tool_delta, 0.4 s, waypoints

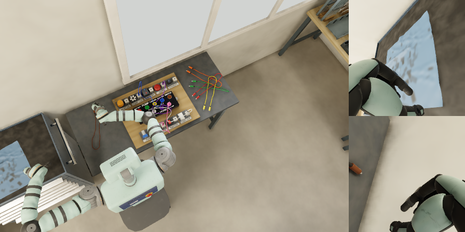R -395 1727 685, 20 73 65, -96 0 30, 10, tips 13 23 104, 13 56 105, 5 36 62. L -723 1633 186, -10 97 -24, 93 0 -37, 10, tips 13 -24 104, 13 -56 105, 5 -36 62. Base. Camera 2694, 7 94 33, 100 -7 0

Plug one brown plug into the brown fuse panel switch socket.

R595500599498493498499t500500500i500501500m500500500 L500500500500500500500t500500500i500500500m500500500 B500500500
